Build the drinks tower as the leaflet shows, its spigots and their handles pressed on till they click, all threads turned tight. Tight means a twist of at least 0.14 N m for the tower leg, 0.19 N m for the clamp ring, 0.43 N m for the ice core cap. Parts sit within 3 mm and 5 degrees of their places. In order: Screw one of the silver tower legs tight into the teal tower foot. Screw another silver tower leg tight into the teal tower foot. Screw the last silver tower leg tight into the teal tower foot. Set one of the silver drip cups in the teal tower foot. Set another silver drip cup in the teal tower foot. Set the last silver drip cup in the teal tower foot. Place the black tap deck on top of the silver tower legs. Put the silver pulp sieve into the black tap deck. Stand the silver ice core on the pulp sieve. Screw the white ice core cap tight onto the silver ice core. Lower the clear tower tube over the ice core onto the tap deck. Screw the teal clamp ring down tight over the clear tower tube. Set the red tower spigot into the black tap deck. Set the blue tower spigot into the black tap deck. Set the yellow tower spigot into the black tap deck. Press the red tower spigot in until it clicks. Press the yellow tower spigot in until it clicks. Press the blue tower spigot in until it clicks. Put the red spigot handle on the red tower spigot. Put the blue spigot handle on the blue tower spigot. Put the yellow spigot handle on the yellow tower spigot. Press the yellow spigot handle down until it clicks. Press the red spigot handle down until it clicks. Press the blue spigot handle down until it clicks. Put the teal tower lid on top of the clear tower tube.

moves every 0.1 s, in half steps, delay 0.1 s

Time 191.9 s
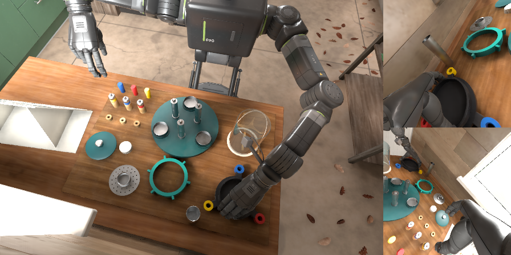C563 R436617364500600500509500400073t515503624i524591625m506590626r490540566l479539559e402609448 L542675275500600500575500566096t515526615i521385618m504384619r487384617l472399604e612639347

Lt500495503i500499500m500505503r500505503l500502501
Lt500495503m499500500r500504503l500498499
Lt500495502m500499499r500505502l500501500
Lt500497501i500506503m500502501r500503501l500495497
L504500501t500491503i500511505m500506502r500503501
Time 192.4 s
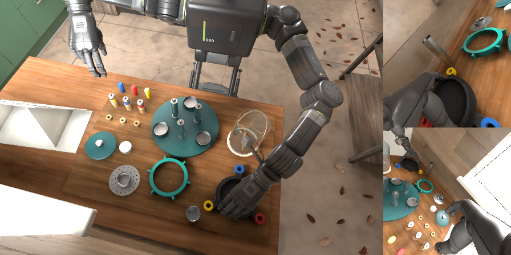C563 R436618364500600500509500400073t515503624i524591625m506590626r490540566l479539559e402609448 L542675275500600500576500566096t515520619i521385619m504386621r487391621l472401605e612639347

L504500501t500483504i499514505m500509502r500504501
Lt499482505
Li499514505m500509502r501505501
Lt497485503m501510502
L504502503i500514505
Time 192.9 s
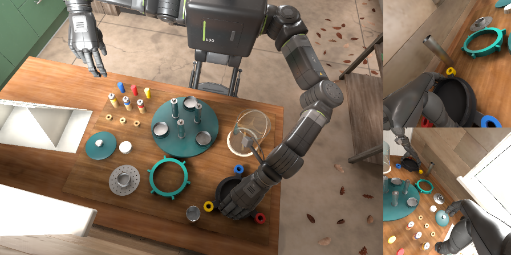C563 R436618364500600500509500400073t515503624i524591625m506590626r490540566l479539559e402609448 L542675275500600501575499566096t517518620i521386620m504387622r487391621l472397602e612639347

L504486503r501504501
L502456502
L499420504
L494390509t496485503i499514504r501505501
L489380520
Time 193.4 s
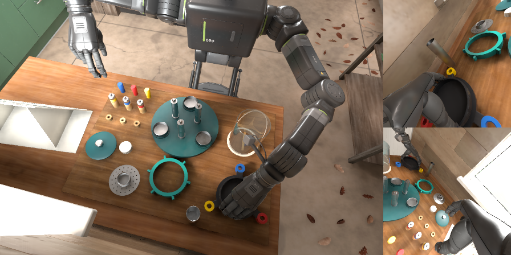C563 R436618363500600500509500400073t515503624i524591625m506590626r490540566l479539559e402609448 L542669275500600501575499566096t516518620i522387621m504387622r487391621l472397602e612636347

L481380529e487440496
L468400545e488448498
L455424562e492462501
L442450580e494476501
L439470589
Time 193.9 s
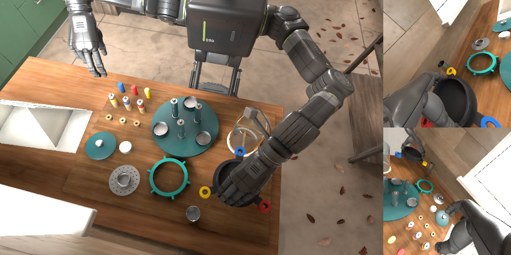C563 R436617364500600500509500400073t515503624i524591625m506590626r490540566l479539559e402609448 L536645284500600500575500566096t516518620i522387620m504387622r487391620l472397602e610624346

L436478593t496486503
L438478595
L439472597500502500500
L443468598
L445468598
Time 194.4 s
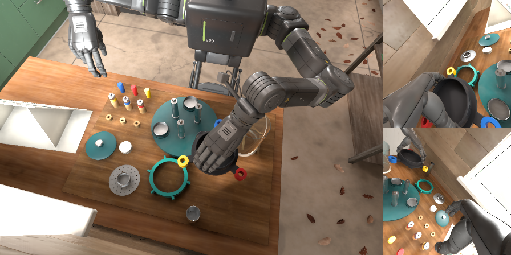C563 R436618364500600500509500400073t515503624i524591625m506590626r490540566l479539559e402609448 L521640303500600500575500566096t515518620i522387621m504387622r487391620l472397602e606620346

L447472601e466474498
L449476603e464472500
L451480603e459474501
L453488602502502500500e453476502
L458498596
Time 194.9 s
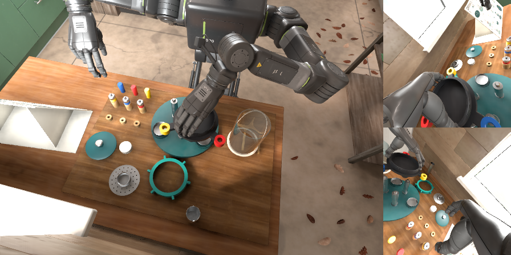C563 R436617364500600500509500400073t515503624i524591625m506590626r490540566l479539559e402608448 L506633329501600500576500565096t515518620i522388621m504387622r487391620l472397602e598614345

L467514578
L480524547
L492526521t497487502i498512504m501510502r501506502
hold
hold
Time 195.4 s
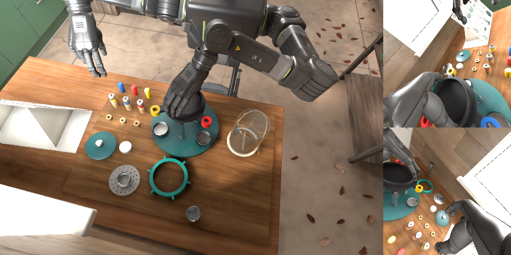C563 R436618364500600500509500400073t515503624i524591625m506590626r490540566l479539559e402608448 L498637345501600501576499565096t515518620i522387621m504387622r487391620l472397602e591614345

hold
L502496502t497488502m501511502r501507502
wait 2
L504498503
L503502505500500498500
L501506504
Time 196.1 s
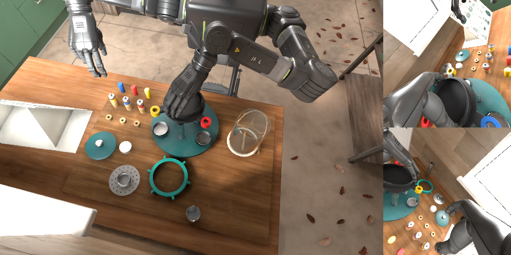C563 R436618364500600500509500400073t515503624i524591625m506590626r490540566l479539559e402608448 L498638345500600501576499565096t515517620i521387620m504387622r487391621l472397602e591614345

L501506504500498498500t496489502r501508502
L502506502
L504506503
L502508502
L502508500
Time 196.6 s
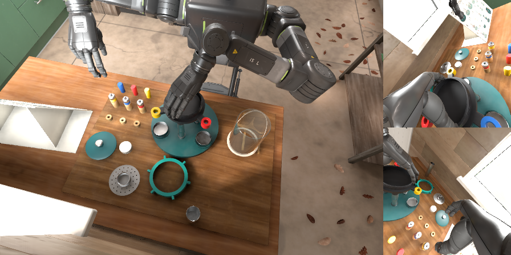C563 R436618364500600500509500400073t515503624i524591625m506590626r490540566l479539559e402608448 L498641345502600501576498565096t515518620i521387620m504387622r487391621l472397602e590615345

L502508500
L504506503
L504504503
hold
hold
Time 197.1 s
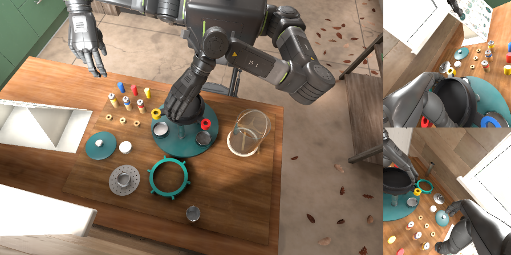C563 R436618364500600500509500400073t515503624i524591625m506590626r490540566l479539559e402608448 L498643345501600501576498565096t515518620i521387620m504387622r487391621l472397602e591617345

L502496500
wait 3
Lt497489502m500512502
hold
R504506488t500504500i500495500m500495500 L504498503t498494501i499506502m500506501r501504501
R506524464500498500500 Lt499500500i501500500m501500500r501500500
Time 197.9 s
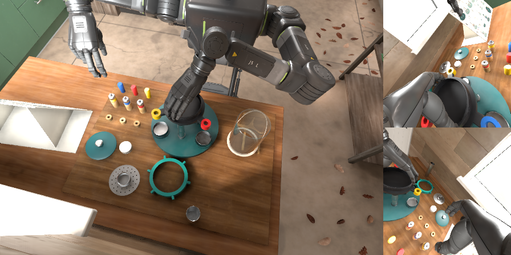C563 R436618364500600500509500400073t515503624i524591625m506590626r490540566l479539559e402608448 L498643345502600501576498565096t515518620i521387620m504388622r487391621l472397602e590617345

R510546437t500504500 Lt500501499i500499499m500499499r500499499l500499499
R512560417500496500500t500504500i500498500r500500499 Lt500502499i500499499m500499499r500499499l500498499
R511566409t500501500i500499500r499500500 L502496500t500502499i499498499m500498499r500498499l500497498
R511568407498496502500r500500501e510490439 L502494502t500502498i500497498m500497498r500497499l500497498
R512570405498496502500r500500501e513490435 L504480501502500502500t502508495i500493495m500492495r500490493l500490493
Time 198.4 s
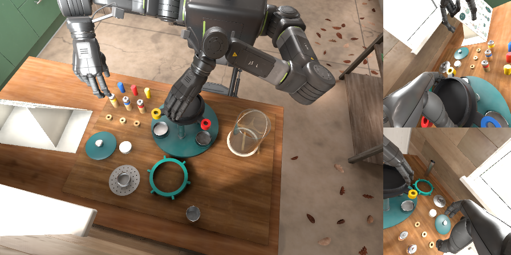C563 R438629349500600500511500401062t515508624i524585625m506586626r490540566l479539559e403607439 L498643345502600501576498565096t515521619i521385619m504385621r487389620l472394601e591617345

R512568405i500501500e515494432 L508456499505502505500t500511492i500489491m500488490r500486490l498485488
R512568405500496500500e519502424 L532446489516502513500t499511492i500489491m500489490r500489491
R511568407e523504421 L569460477530502525500r500490492l499494494
R514568405498496500500e528508417 L608484461545502536500t499503496l499495495
R514568403498496502500 L634502451554504543500l499495495
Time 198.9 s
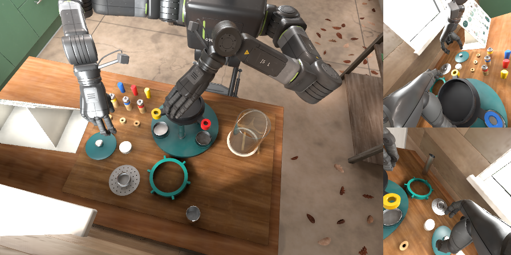C563 R440646326500600501515501401063t515508625i524586625m506586626r490540567l479539559e408606422 L503635344494599511577498564096t515534610i521372609m504372610r487374608l470380590e598617345

R514568405 L641512446557506546500
R509566406498498502500 L640514440559506546500
R509564408498496500500 L633516433562506545500
R508564412 L626520421562504545500
R509556422498498500500 L618524414562504543500
